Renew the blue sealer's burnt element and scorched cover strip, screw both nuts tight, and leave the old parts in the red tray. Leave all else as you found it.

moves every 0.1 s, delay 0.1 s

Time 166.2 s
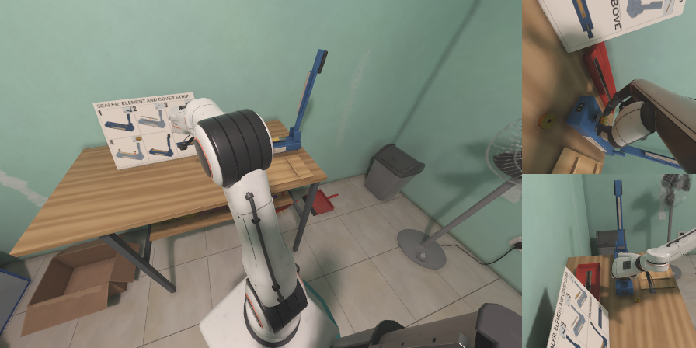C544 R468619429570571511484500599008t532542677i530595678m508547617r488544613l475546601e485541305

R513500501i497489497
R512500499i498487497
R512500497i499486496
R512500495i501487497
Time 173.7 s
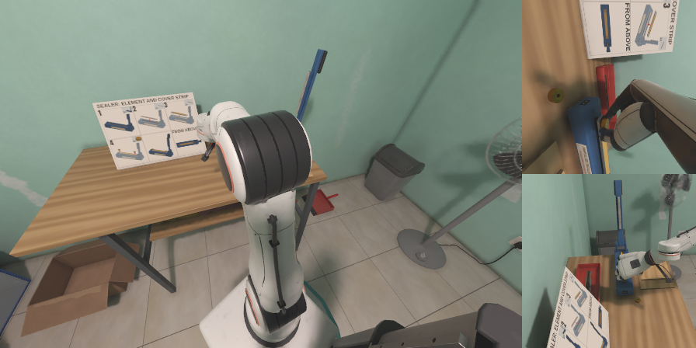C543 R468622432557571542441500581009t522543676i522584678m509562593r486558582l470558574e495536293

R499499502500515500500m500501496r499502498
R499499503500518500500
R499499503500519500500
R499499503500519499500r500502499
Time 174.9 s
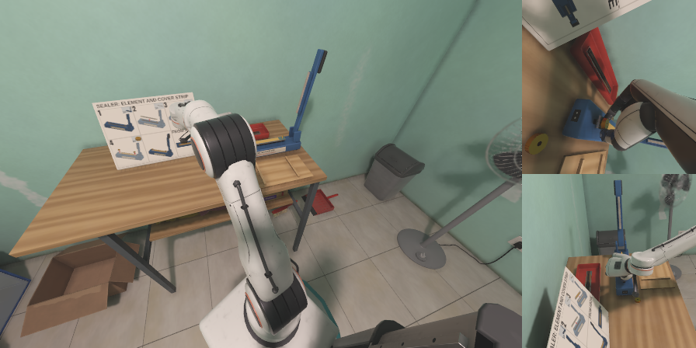C544 R469622433570571496506499600010t518542676i523582678m510564589r486561580l469559572e478548316

hold
R500499499500500500500
hold
Rt508524493
hold
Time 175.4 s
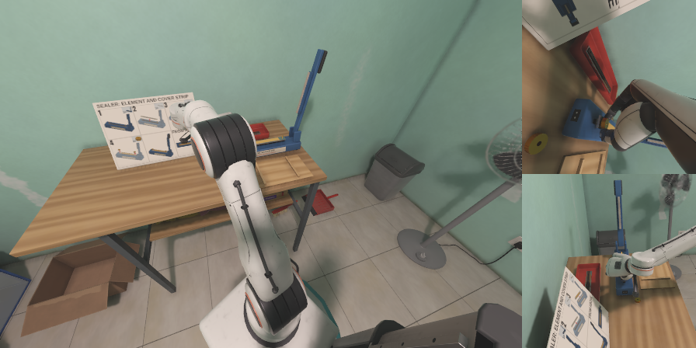C544 R469622433570571496506499600010t519542676i523583678m510564589r486561580l469559572e478547316

R500499499500500500500
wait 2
Rt508525493i503481493
R501499499500500500500
hold
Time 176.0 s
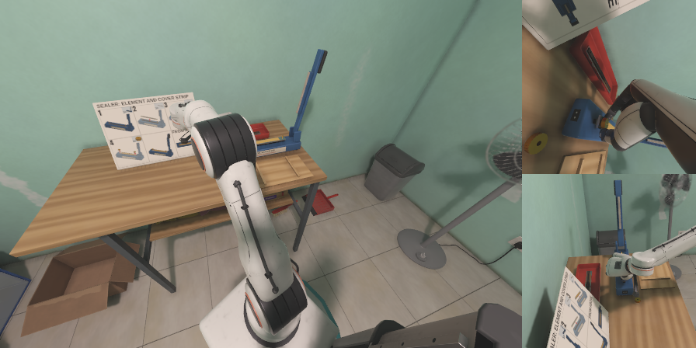C544 R470622433570571497506499600009t520543676i523583678m510564589r486561580l469559572e479547315

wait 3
Rt504513497i501490497
Rt499500500i500499500r501500500l499500500
Rt500499500i500501500
Rt501499500i500502500
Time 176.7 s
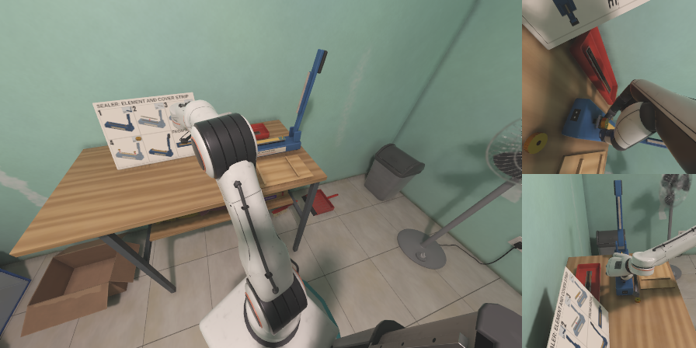C544 R470622433570571497506499600012t519541677i523584678m510564589r487561580l468559572e479547315

Rt501499500i500502500r499500500l501500500
Rt501498500i500502500
Rt501492500i499511500m500497504r499499502l501500502
Rt501493500i498514500m500499505r500497509l501497507
Rt501498500i499509500m499499510r500499507l501498505
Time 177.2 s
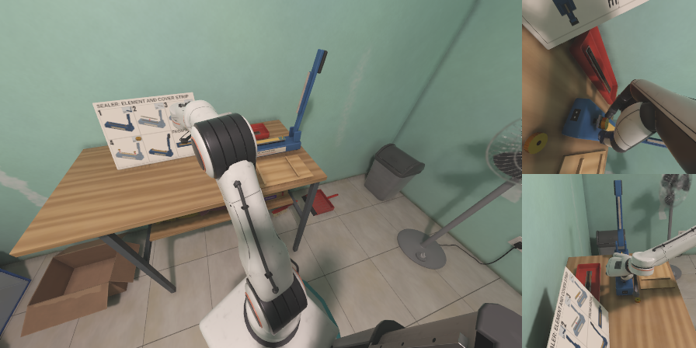C544 R470622433570571497506499600023t520534677i522595678m510562593r486559583l469558575e479547315

Rt501502500i500502500m499501507r500499503l502497505
R498492499499500500500i500498500m500500503r500500503l501498504
R495481498499499500500m500500503
R488477489500495500500m500500503r500500503l500500503
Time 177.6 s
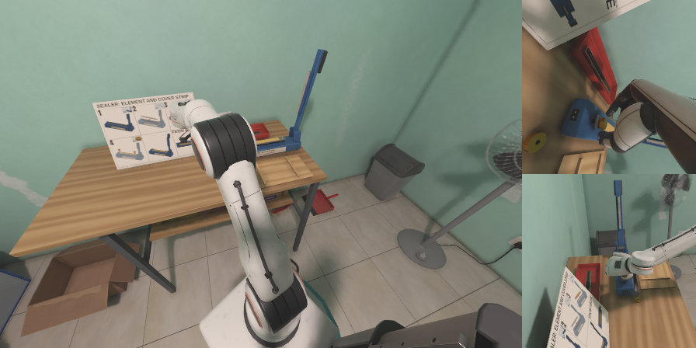C544 R469618433570571496505500600023t521536677i521597678m509562599r486559589l470555582e479547315

R479483474501489500500m500500503r499500503
R472490463502485500500m500500503l500501502
R470496460503484500500m500500503r500499502
R472505463502484501500m499500503
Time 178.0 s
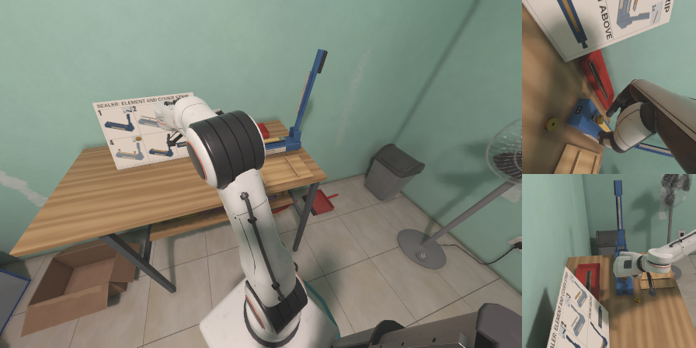C543 R457613420570570513485496599022t521536677i521597678m509562604r486558592l469555584e483540301

R476516469501486501500r500499501
R484526478500491501500m500500501
R493533489500496501500
R499534497
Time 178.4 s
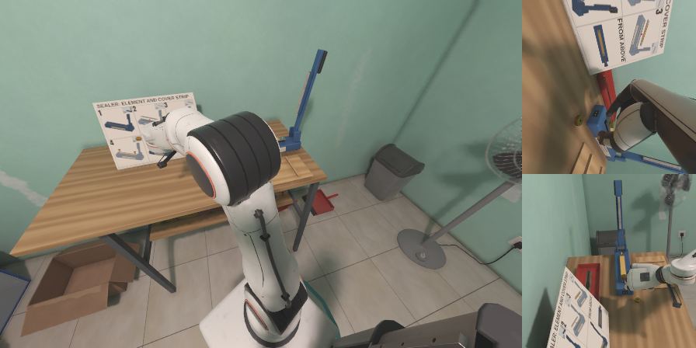C543 R449623412567570525470494595022t521536677i521597678m509562605r486557593l469556584e486537294

R501531499
R501520500
R501509500
R501501500
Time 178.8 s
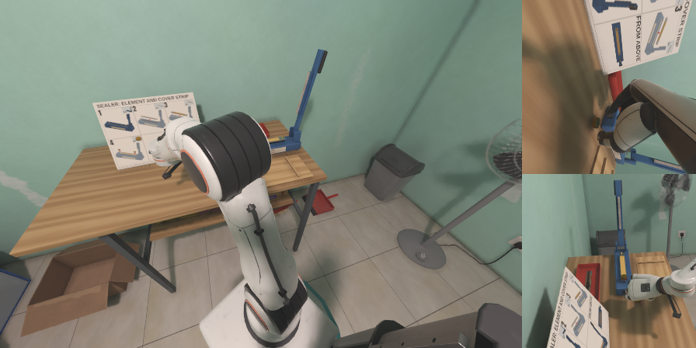C543 R449633411567570525470495595022t521536677i521597678m509562605r486557593l469556584e483539297

hold
hold
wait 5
R501506500
R501512501
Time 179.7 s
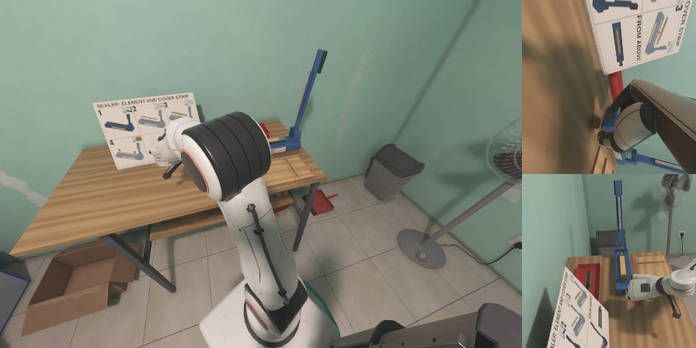C543 R449633412566571525470495595022t521536677i521597678m509562605r486557593l469556584e483539297

R501513501
R501510500
R501505499
hold
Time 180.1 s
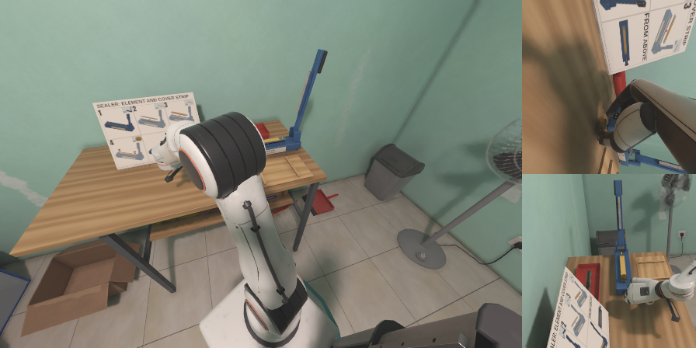C543 R449638412567571525470495595022t520536677i521597678m509562605r486557593l469556584e481540299

hold
Rt502505500i500495500
hold
Rt502506500i500495500
Rt501505500i500495500
